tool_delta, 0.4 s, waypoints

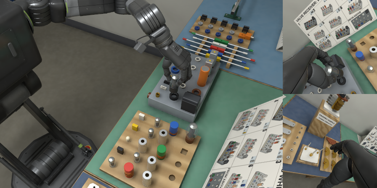R -328 559 100, 0 100 0, 72 0 -70, 96, tips 15 -12 123, 21 106 124, 4 106 125, -13 107 122, -28 104 102. L 110 636 593, 1 100 0, -88 1 47, 20, tips 15 -28 124, 24 -61 125, 7 -64 125, -10 -43 56, -22 -42 51. Base. Camera 807, 0 77 64, 100 1 0

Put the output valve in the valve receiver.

R499501500500500500500 L468506523500500500486t501482495i499507498m499512495r500500500l500500501 B500500500
